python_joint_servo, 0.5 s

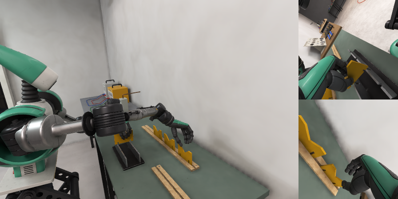R joints 107 32 -114 76 61 -58 40, 675 -215 109, 7 -40 -92, 99 17 0, 24, tips 15 27 124, 21 66 126, 4 66 125, -13 67 121, -28 68 109. L joints 41 27 -32 114 70 -90 -50, 430 36 103, 24 -5 -97, 18 98 0, 1, tips 16 -37 124, 22 -54 125, 4 -53 125, -12 -51 122, -28 -51 109. Torso joints 269. Base. Camera 216 -847 548, 40 88 -25, 90 -43 -8
right.servo_j([1.866, 0.558, -1.984, 1.323, 1.064, -1.015, 0.701])
right.gripper.move(0.024)
right.move_thumb(0.015, 0.027, 0.124)
right.move_index(0.021, 0.066, 0.126)
right.move_middle(0.004, 0.066, 0.125)
right.move_ring(-0.013, 0.067, 0.121)
right.move_little(-0.028, 0.068, 0.109)
left.servo_j([0.717, 0.478, -0.559, 1.993, 1.225, -1.572, -0.876])
left.gripper.move(0.001)
left.move_thumb(0.016, -0.037, 0.124)
left.move_index(0.022, -0.054, 0.125)
left.move_middle(0.004, -0.053, 0.125)
left.move_ring(-0.012, -0.051, 0.122)
left.move_little(-0.028, -0.051, 0.109)
torso.move(0.269)
base.move(0.000, 0.000, 0.000)

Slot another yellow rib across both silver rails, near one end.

right.servo_j([1.779, 0.538, -1.998, 1.287, 0.979, -0.962, 0.773])
right.gripper.move(0.022)
right.move_thumb(0.015, 0.029, 0.124)
right.move_index(0.021, 0.064, 0.126)
right.move_middle(0.004, 0.065, 0.125)
right.move_ring(-0.013, 0.066, 0.121)
right.move_little(-0.028, 0.067, 0.109)
left.servo_j([0.655, 0.498, -0.546, 2.057, 1.169, -1.505, -0.839])
left.gripper.move(0.000)
left.move_thumb(0.015, -0.055, 0.117)
left.move_index(0.021, -0.042, 0.120)
left.move_middle(0.004, -0.049, 0.123)
left.move_ring(-0.012, -0.048, 0.120)
